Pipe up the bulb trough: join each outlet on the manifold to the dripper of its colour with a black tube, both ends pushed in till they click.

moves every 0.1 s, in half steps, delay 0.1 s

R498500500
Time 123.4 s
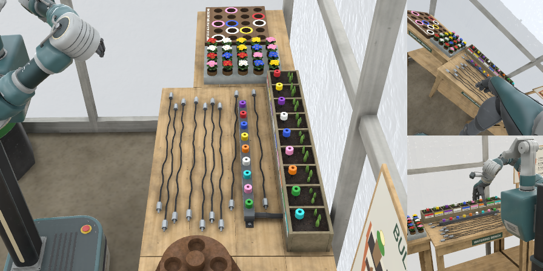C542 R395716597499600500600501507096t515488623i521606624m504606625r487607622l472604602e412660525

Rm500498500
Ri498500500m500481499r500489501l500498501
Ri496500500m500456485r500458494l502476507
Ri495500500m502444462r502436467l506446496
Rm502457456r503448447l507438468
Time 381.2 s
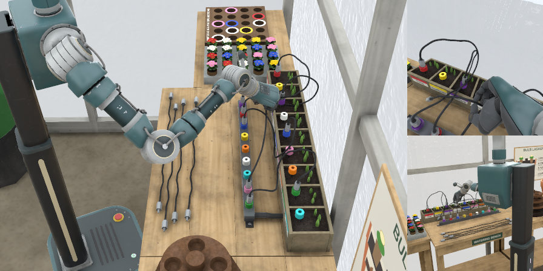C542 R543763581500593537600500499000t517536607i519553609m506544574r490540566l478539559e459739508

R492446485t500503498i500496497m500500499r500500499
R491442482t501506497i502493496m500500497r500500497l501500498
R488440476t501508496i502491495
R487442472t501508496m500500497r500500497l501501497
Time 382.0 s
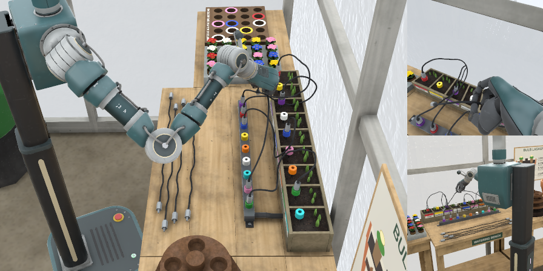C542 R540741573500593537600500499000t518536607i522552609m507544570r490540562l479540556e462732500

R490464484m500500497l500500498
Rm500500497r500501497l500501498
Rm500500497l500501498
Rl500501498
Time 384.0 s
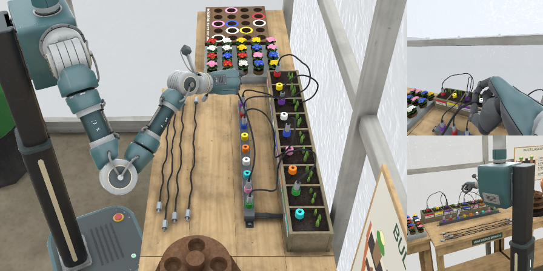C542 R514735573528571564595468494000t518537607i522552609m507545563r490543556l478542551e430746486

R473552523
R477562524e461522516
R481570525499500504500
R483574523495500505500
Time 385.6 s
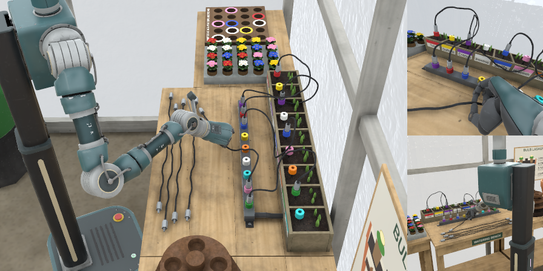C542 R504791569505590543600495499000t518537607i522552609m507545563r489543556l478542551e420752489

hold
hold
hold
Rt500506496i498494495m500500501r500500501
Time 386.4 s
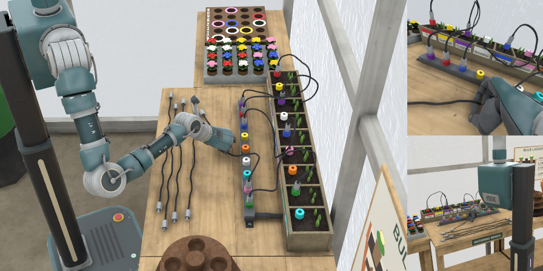C542 R504796566500593537600500499000t518536605i519555607m507544567r490541558l478541553e421751489

Rt500495500i498507500r500500505
Rr500500502l500500501
hold
R497488505500498500500
R497470513500492500500
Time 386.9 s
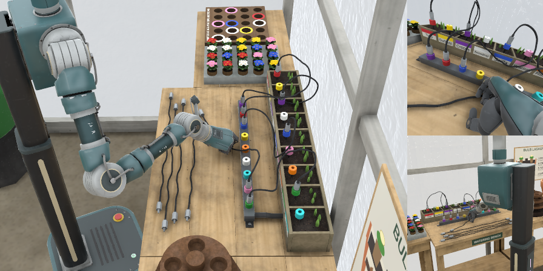C542 R504796566500593537600500499014t517526606i517568607m507543574r490540566l479539559e421751489

R495458522500488500500
R494456526498488500500
R487462532498488500500
R479470540500488500500
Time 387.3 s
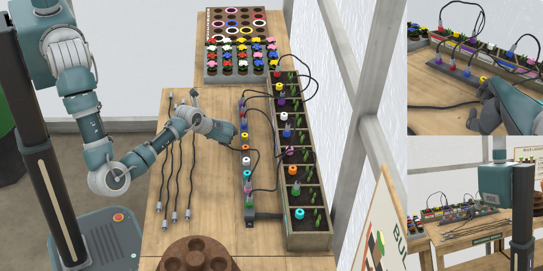C542 R504790569498593537600500505014t517526606i517568607m507543574r490540566l478539559e425750488

R470482546500486500500
R463488552500486500500
R460494557500488500500
R461496561501488498500
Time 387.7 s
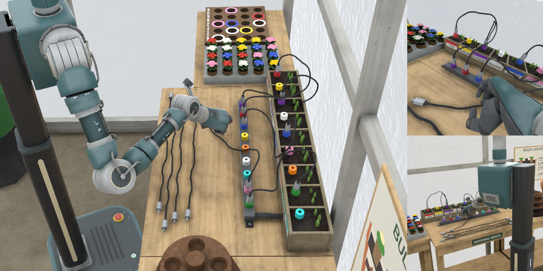C542 R499785577494593536599501514014t517526606i517568607m507543574r490540566l478539559e427751491

R466500562500488500500
R472502560500488500500
R480502562500488500500
R487504563500488500500
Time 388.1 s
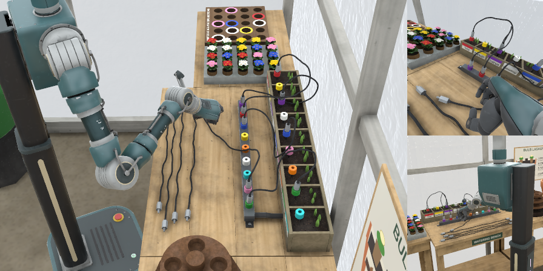C542 R491785591491593536597500523014t517526606i517568607m507543574r490540566l478539559e428755499

R493502549500490500500
R496502526
hold
hold
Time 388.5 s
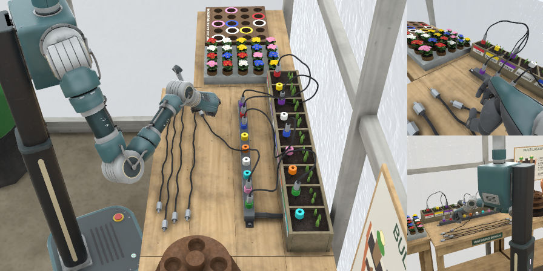C542 R490785601488593535595501530014t517526606i517568607m507543574r490540566l478539559e431757506

hold
R494516518
R492532535500502500500e495510528
R491540546500504500500e491514537
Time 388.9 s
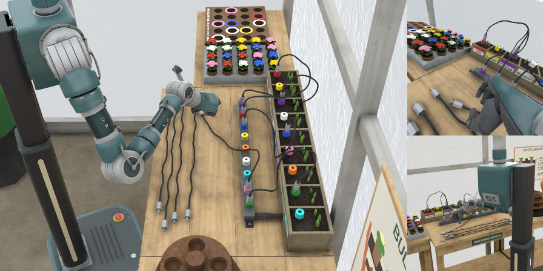C542 R490787602489593535595500530014t517526606i517568607m507543574r490540566l478539559e430757507

R492540541e490514535
R492538527e489512523
R496532509e492506508
R505518503e499500504
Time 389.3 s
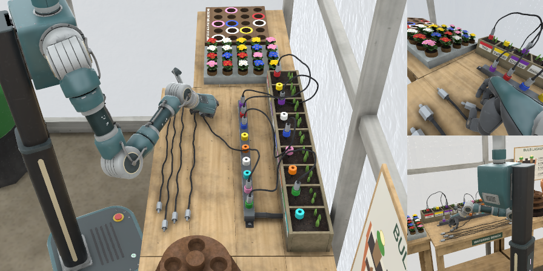C542 R488794610489593536596501528014t517526606i517568607m507543574r490540566l478539559e429760514

R514506505e508498506
R518500508e515498509
R518502506e514498507
R518500506e512496507
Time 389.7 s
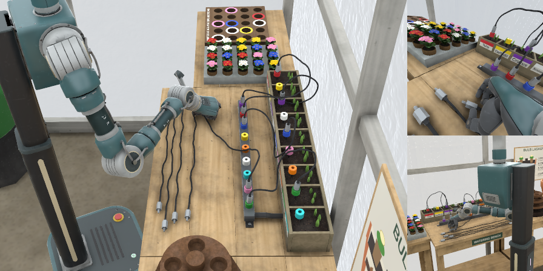C542 R491798611489593536596501528014t517526606i517568607m507543574r490540566l478539559e430760516

R516500504e510496508
R507508504e505500503
R498516500e498502500
R496512499e496502499
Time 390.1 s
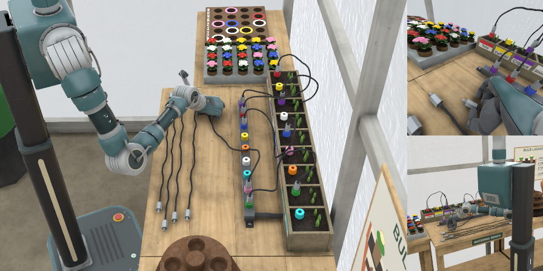C542 R494799612489593536596501528014t517526606i517568607m507543574r490540566l478539559e432760517

Re498500499
R498504500t499500501i500500501
R498504500500502500500
hold
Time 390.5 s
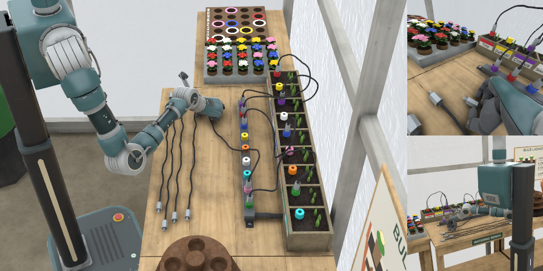C542 R494800612489593536596500528014t518526606i517568607m507543574r490540566l478539559e431760517

hold
Rt499503500i500497500
R496504501500498500500t500505500i501495500
hold
Ri501495500
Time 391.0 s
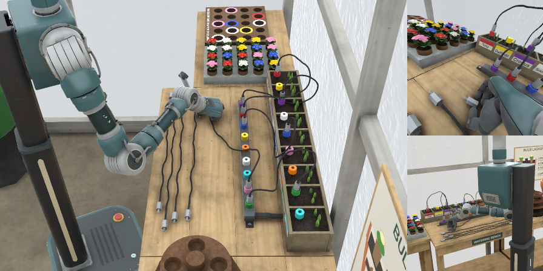C542 R494800612489593536596500528012t518528606i518565608m507543574r490540566l478539559e431760517

R498502500500498500500i500495500
Rt499502500
R498502500498498499500t500498500i499500500
R496500499498498499500t500506497i501494497m500500499r500500498l501500499
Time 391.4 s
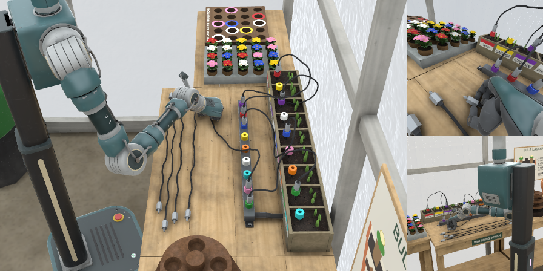C542 R494800612489593536596500529006t518530606i518560608m507543574r490540566l478539559e432760517

R496490499t501513494i503488493m500500497r500500497l501500497
R498474499t502519491i504483490
R502456491t501513494i502488493m500500497r500500497
R503444481t501510496i500491497m500500497r500500497l501501497
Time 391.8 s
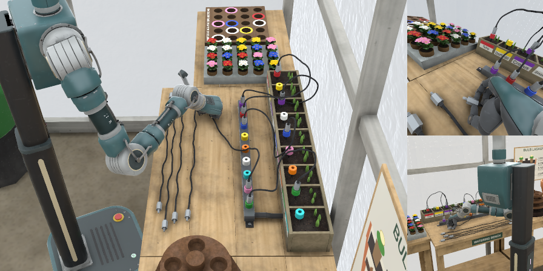C542 R494797611489593535595500530003t517533605i519557606m507543571r490540563l479539557e432759517

R504438476t501508497i501493498m500500497
R504442476m500500497r500500497
R501464487t502508495m500500497r500500497l500500498
R497486497
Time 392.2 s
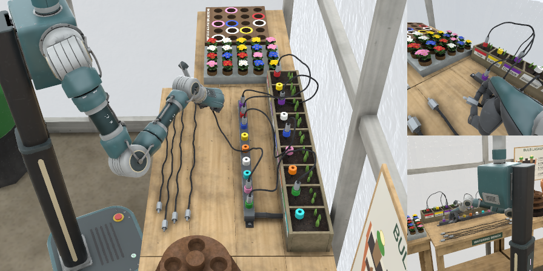C542 R496785606489593535595500530003t517533607i518558607m507543568r490540560l479540554e435757513

Rm500500497r500501497l500500498
R498500500
hold
Rm500501498r499501499l500501499
hold
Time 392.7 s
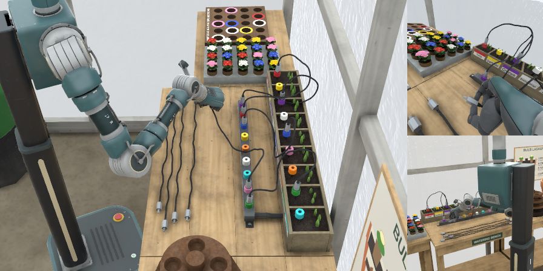C542 R495784606489593535595500530003t518533607i518558607m507544564r490541557l479540551e435757512

R498502500
Rm500501499r500502499l500501500
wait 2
R506470466482492486500e523478470
R515440428466486471500e542460444
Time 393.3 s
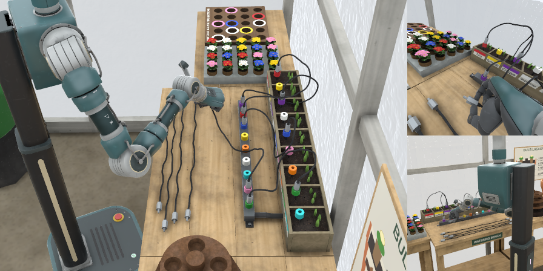C542 R495785606489593535595500530004t518533607i518558607m507545562r490543556l478542551e435757512

R521424408458484465500t501509494
R519426409457484467500t501511493i502490495
R522428412457484465500t501513492i502488494
R522432412457484465500t502515491i503486493
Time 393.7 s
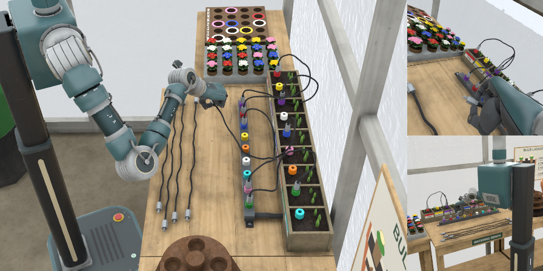C542 R500771588508599509590489541003t518533606i518558607m507545562r490543556l478542551e443748500

R528438413457484465500t502514492i503487494
R539446414455484466500t502511494i502490496
R552462417457484465500t501508495i501493497l500500499
R564474418457484467500
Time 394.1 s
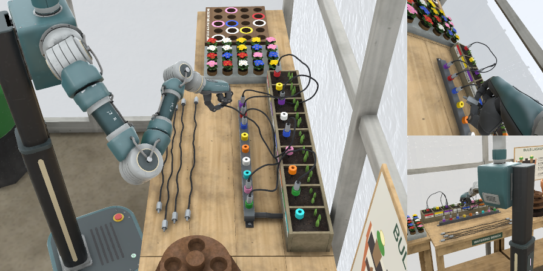C542 R508758568533592481581483556003t518533606i518558607m507545562r490543556l478542551e448736487

R573486420457484467500t501509495i502492496
R579492421457484465500t501511494i502490495
R582496422458484465500t501513492i502488493l500500501e494448458
R582494422458484465500t502515491i502486492
